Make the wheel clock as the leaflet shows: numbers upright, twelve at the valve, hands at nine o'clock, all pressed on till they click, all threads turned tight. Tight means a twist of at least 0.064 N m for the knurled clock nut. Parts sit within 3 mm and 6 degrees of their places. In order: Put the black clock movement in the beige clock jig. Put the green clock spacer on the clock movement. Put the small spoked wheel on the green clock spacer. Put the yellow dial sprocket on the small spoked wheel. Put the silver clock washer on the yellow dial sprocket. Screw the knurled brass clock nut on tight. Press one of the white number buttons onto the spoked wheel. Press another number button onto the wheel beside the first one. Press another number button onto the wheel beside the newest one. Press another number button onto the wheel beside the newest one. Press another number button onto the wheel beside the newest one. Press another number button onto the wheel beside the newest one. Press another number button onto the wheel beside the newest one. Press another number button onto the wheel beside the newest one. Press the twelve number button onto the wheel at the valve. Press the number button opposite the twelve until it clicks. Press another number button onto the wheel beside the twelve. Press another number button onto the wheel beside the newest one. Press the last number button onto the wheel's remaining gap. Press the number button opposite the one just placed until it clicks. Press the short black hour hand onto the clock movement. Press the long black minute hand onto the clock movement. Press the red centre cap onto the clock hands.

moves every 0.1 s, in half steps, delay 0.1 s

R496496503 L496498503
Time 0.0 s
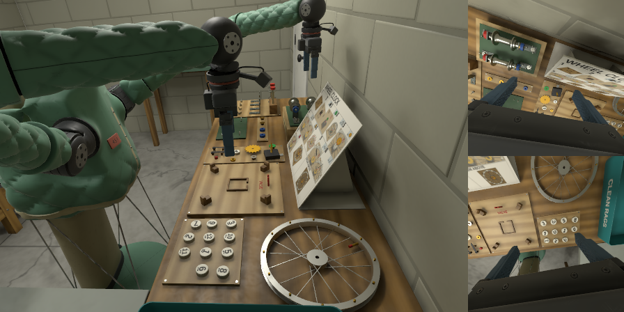C528 R493571402500600500501500400110e384514336 L566567528500600500501500400110e471532611

B496500494
B486500480
B476501466
B474501464
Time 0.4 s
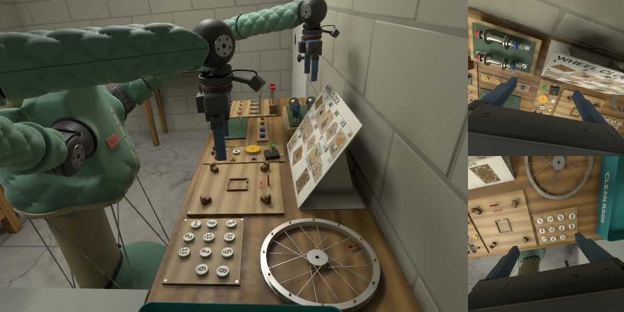C528 R486571397499600500497500400110e377514335 L564568520499600500497500400110e471532608

B480500473
hold
hold
R517506507
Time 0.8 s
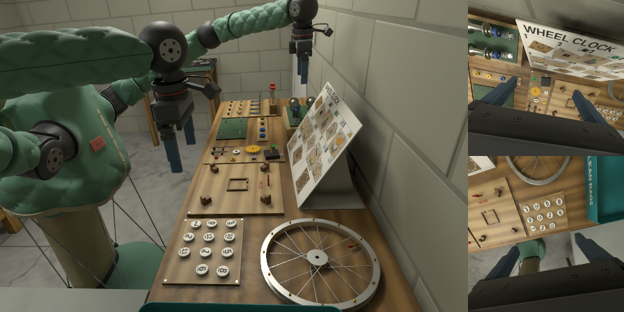C528 R469570387501600500491500400110e356514333 L555565506501600500491500400110e471532598

hold
hold
L481480497
hold
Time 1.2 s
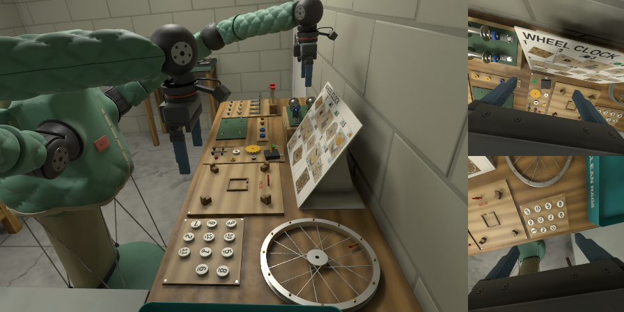C528 R471571387500600500491500400110e356515333 L557567505500600500491500400110e471532598

hold
hold
hold
L484496501
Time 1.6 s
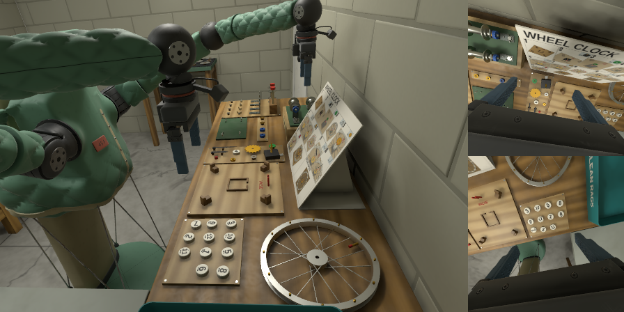C528 R472571388500600500491500400110e357514333 L557567506500600500491500400110e471532597

L463496498
L440504496
L424518493500498500462e493504528
L417540492500494500500e493508532
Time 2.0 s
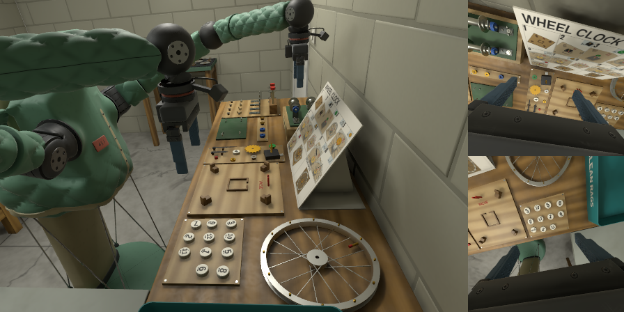C528 R471571387500600500491500400110e356515333 L549568505500600500491500400110e470532602

L422558493500492500500e497516531
L432578494498490500500e503528528
L440592494498488500500e508534523
L453604496500488502500e513542516
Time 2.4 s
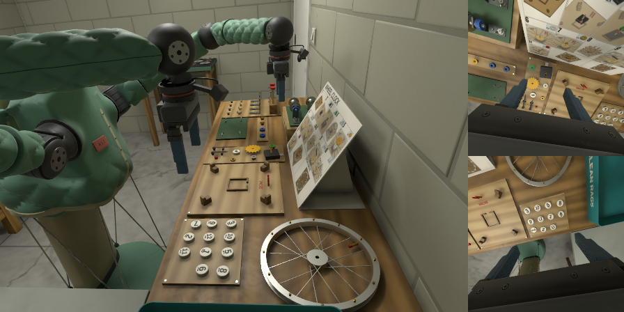C528 R471571388500600500491500400110e357514333 L534582503501600500497500400072e467533610

L463612498500488502500e518546509
L475612498500490500500e519550505
L484608499498492500500e520550501
L490588502e518544497
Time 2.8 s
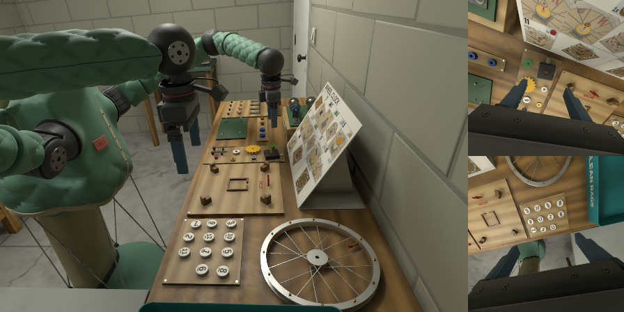C528 R471571388500600500491500400110e357514333 L527606502500600500505500400072e469541615

L494568503
L496546503
L496528501
L498512502
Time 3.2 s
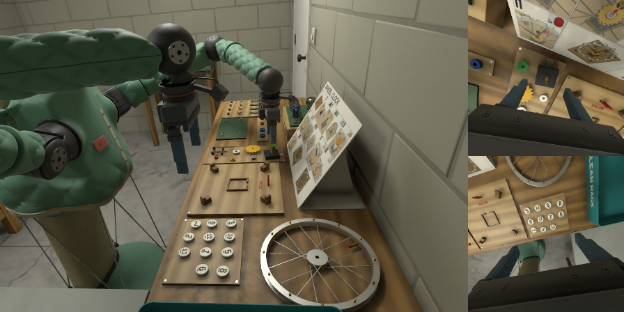C528 R471571388500600500491500400110e356515333 L526619502500600500506500400072e471548616

L498504502
hold
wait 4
L496494503
hold
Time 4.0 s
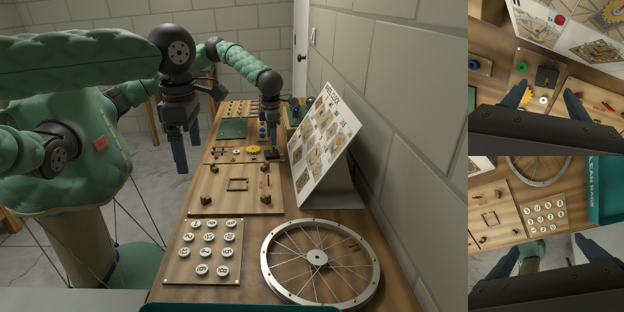C528 R471571388500600500491500400110e357515333 L526621502500600500506500400072e472549616

L496494503
hold
hold
L498508502
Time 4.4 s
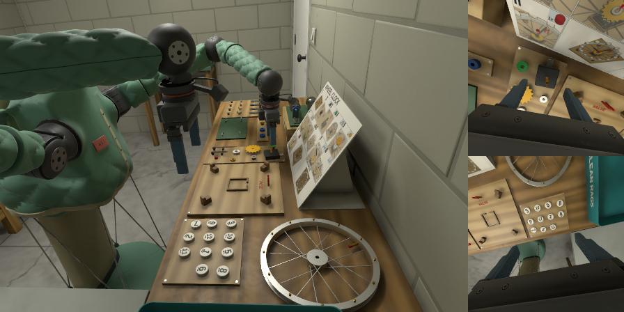C528 R471571388500600500491500400110e357515333 L526620502500600500506500400072e471549616

L498520500
L496536501e512520488
L496546501500498498500e513520483
L498548500
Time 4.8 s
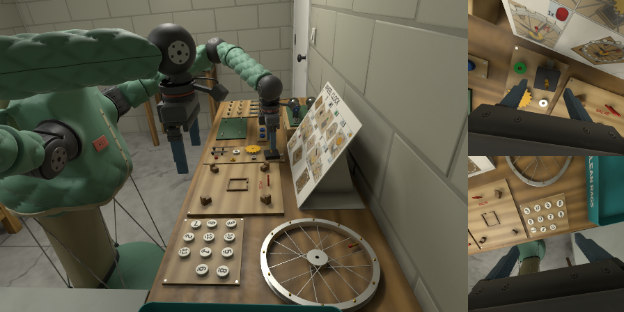C528 R471571388500600500491500400110e357515333 L526626502500600500506500400072e472550616

L498544500
L498530500
L496518503
L496508503
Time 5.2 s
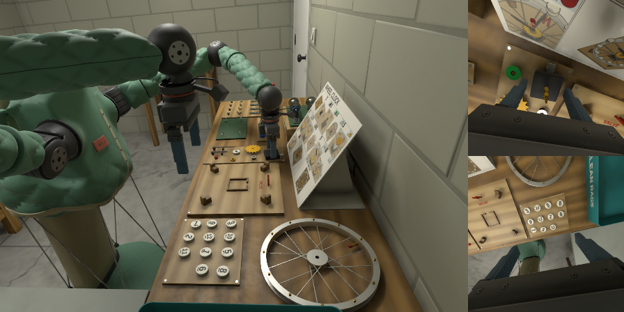C528 R471571388500600500491500400110e357515333 L526634502500600500507500400072e474554615

hold
hold
L498496500500500500460
L498496502500500500460
L498498502500500500460
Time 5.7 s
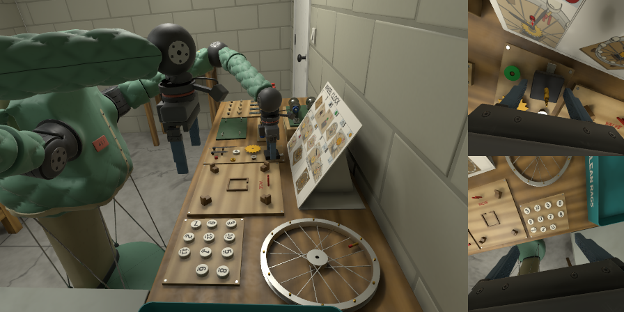C528 R471571388500600500491500400110e356515333 L526635502500600500507500400072e474555615

L498498502500500500460
L498498502500500500490
L498498502500500500490
L498498502500500500490
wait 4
L498484500
L496470499
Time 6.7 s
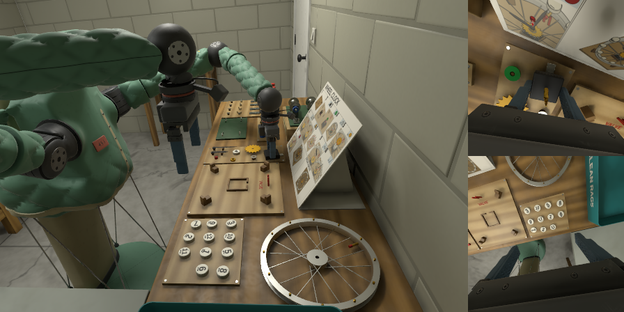C528 R471571388500600500491500400110e357515333 L526635502501600500507500400055e474555615

L490450490e501480484
L479440475500502500500e503474473
L461450450e509476458
L447474428500504500500e517488444
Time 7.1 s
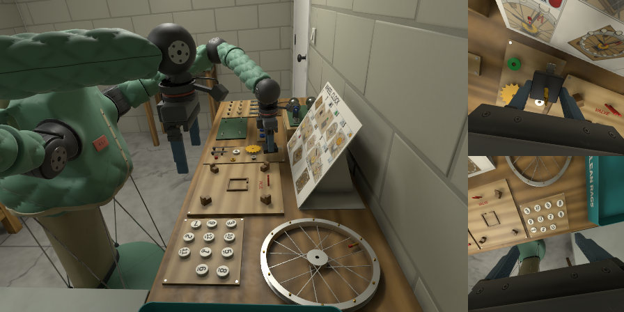C528 R471571388500600500491500400110e356514333 L523625498500600500506500400055e473550613

L436490412500508500500e522494429
L433494404500512500500e523496423
L428496401500512500500e524498417
L426496401498512500500e521498413
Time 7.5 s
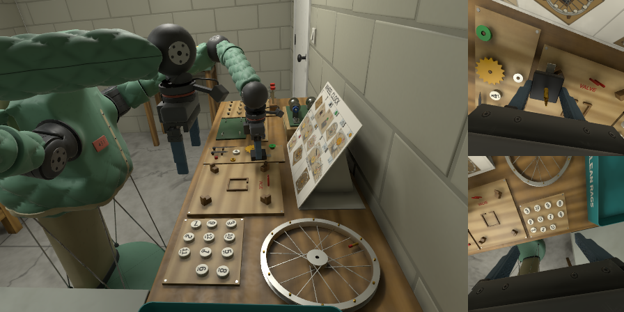C528 R471571387500600500491500400110e357515333 L510624479501600501500501400055e476546601

L431496406498510500500e518498416
L434500410498510500500e517504412
L447512428
L461526452
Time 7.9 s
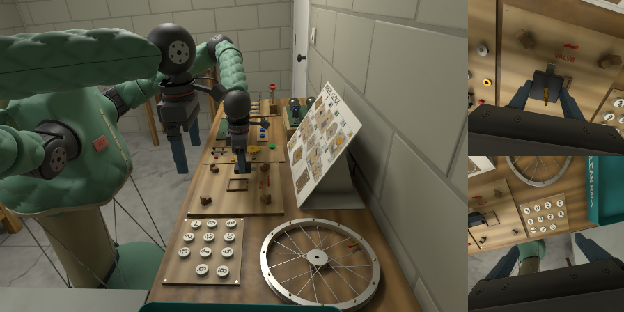C528 R471571387500600500491500400110e357514333 L496624459500600500493500400055e479544584

L477528475
L490522492
L496512501
L498504502
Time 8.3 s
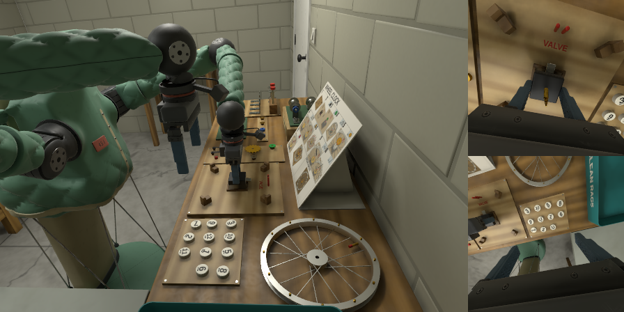C528 R471571388500600500491500400110e357514333 L492630454500600500493500400055e481547578

hold
hold
hold
hold
hold
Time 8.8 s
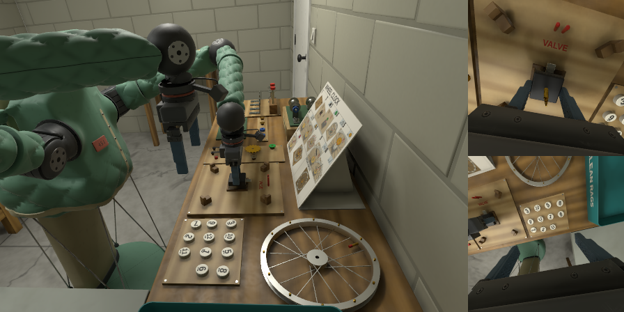C528 R471571387500600500491500400110e357514333 L492630454500600500493500400055e481548577

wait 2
L498502502
L498508502
L498510502
L498508502
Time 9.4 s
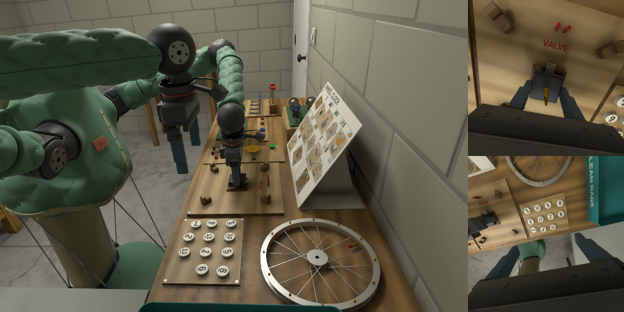C528 R471571388500600500491500400110e357514333 L492631454500600500493500400055e481548577

L498504502
hold
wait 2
L496500501
L498502500
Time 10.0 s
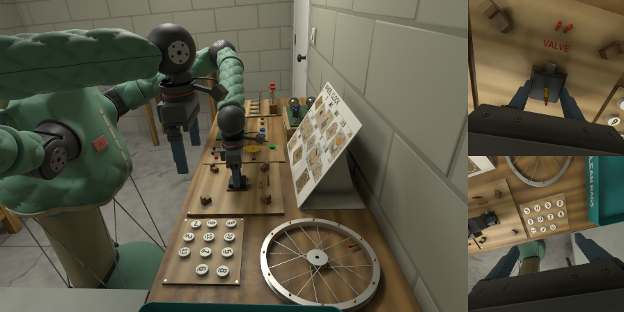C528 R471571388500600500491500400110e357514333 L492633454500600500493500400055e481549577

L498504502
L498502502
hold
L498498502
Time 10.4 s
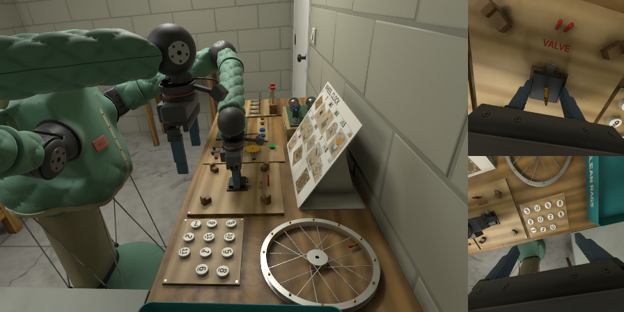C528 R471571388500600500491500400110e357514333 L492634454500600500493500400055e482550577

hold
hold
L498498502500500500517
hold
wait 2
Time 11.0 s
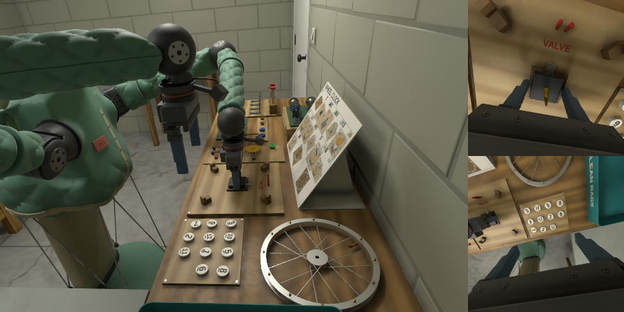C528 R471571388500600500491500400110e357514333 L492634454501600500493500400072e482550577

L496490501e500498490
L496476501
L498454502
L501432506
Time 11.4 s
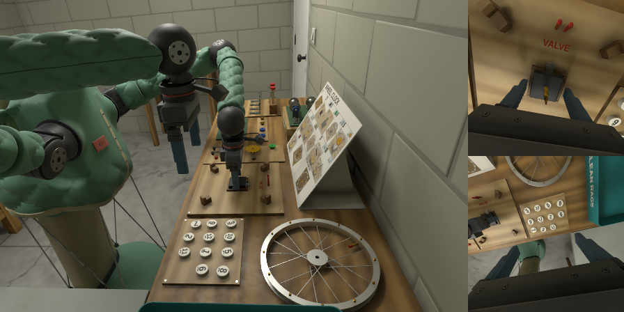C528 R471571388500600500491500400110e357514333 L492633454500600500493500400072e481548577

L510426521500500500470
L519446541e491484530
L536468569e491496552
L549486593e492512570
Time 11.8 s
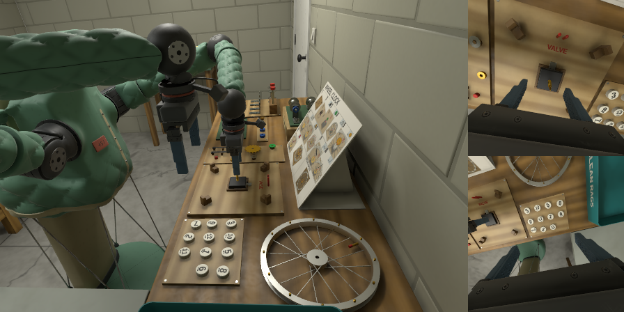C528 R471571388500600500491500400110e357514333 L494620458500600500493500400070e479543582

L557496608e490520583
L558498610e487520579
L558496610e485522578
L558496610e482522574
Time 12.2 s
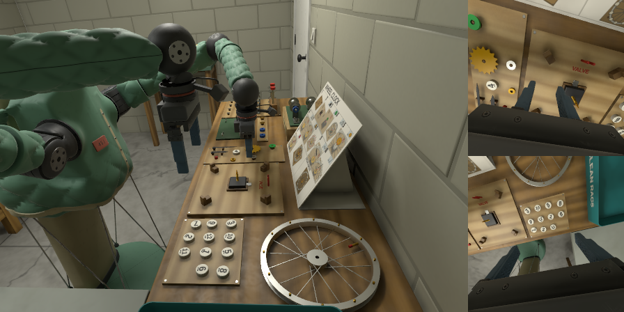C528 R471571388500600500491500400110e357514333 L506619478500600500493500400042e476544600

L560498611e480520572
L558498610e481522566
L555504606e482526560
L552516601e485530553
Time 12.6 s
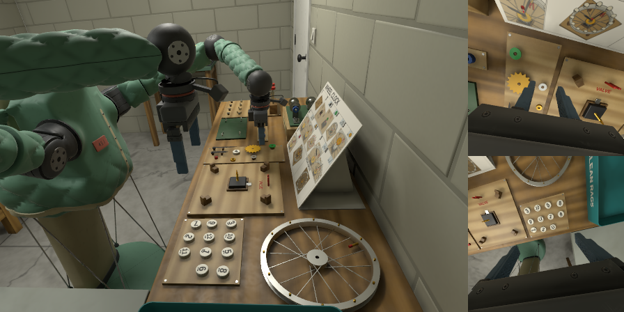C528 R471571388500600500491500400110e356514333 L518619501500600500493500400042e470547617

L542532578e492532536
L527546552
L513546528
L504530511
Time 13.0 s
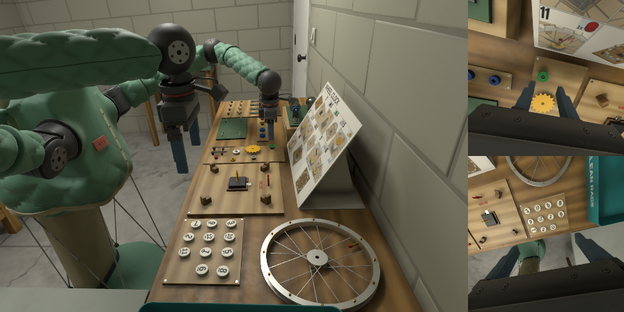C528 R471571388500600500491500400110e356515333 L528625517500600500493500400042e467553628

L501516504
L498508502
hold
hold
